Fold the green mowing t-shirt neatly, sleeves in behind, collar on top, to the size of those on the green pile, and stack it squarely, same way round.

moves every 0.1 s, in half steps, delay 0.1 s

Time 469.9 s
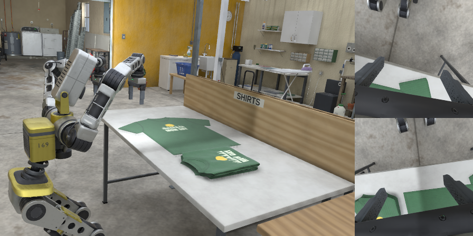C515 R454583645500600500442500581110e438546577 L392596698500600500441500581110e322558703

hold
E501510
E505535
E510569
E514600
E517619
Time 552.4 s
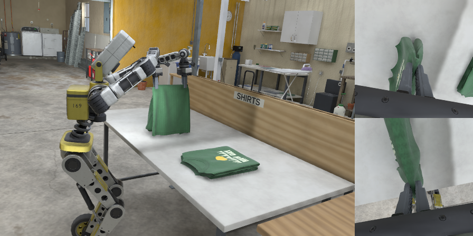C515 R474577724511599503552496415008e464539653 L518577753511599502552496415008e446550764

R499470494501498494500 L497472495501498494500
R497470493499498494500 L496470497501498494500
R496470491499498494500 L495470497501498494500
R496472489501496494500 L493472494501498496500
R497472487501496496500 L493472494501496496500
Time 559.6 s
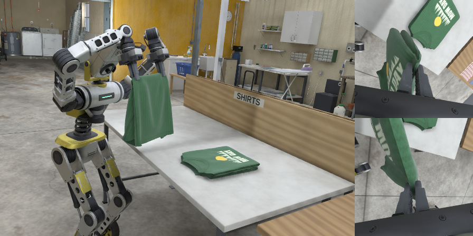C515 R457547596531593480577463448007e388528568 L486547641531593480577463448008e477525717

B500500423
B500500427
B500500432
B500500437
B500500443
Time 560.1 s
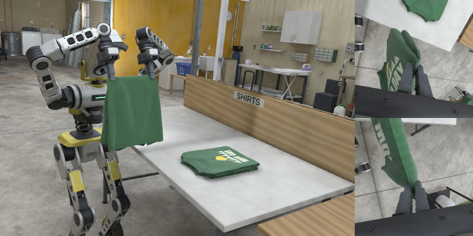C515 R434547579524593472559463428007e360528572 L474547615525593473560463429008e487525690

B500500450
B500500457
R502500501 L501500503 B500500464
B500500472
B500500481
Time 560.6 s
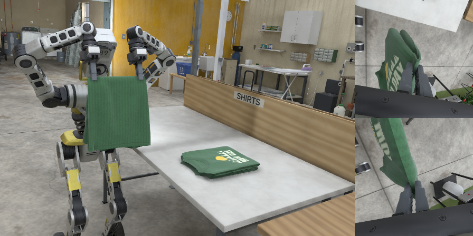C515 R417547573519593468546463419007e343528579 L462547601519593469546463419008e489525673

L502498501 B500500489
R502498501 B501500496
B507500499
B516500500
R502502497 B526500500
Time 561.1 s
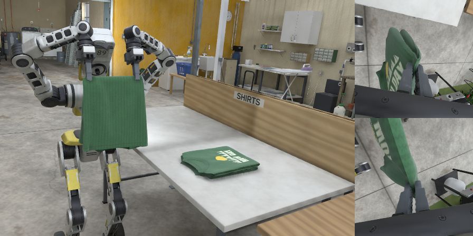C515 R414547572518593467542463417007e340528580 L460547598518593468543463418008e489525668

B536500500
B544500499
B552500499
B558500499
B563500499
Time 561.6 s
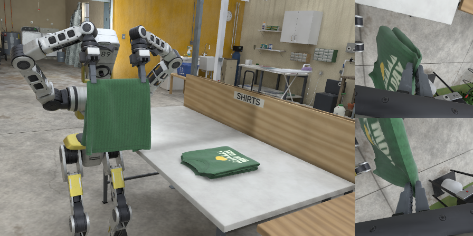C515 R423547554518593467542463417007e349528563 L470547580518593468543463417008e499525651

B566500499
B569500499
B571500499
B571500499
B568500499
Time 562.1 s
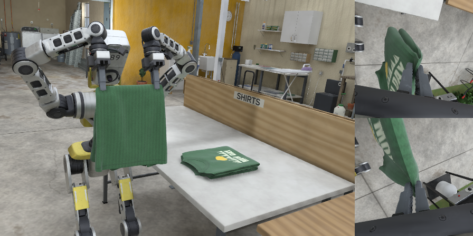C515 R440547523518593467542463417007e367528532 L487547549518593468542463417008e516525620

B565500499
B561500499
B556500499
B549500499
B541500500
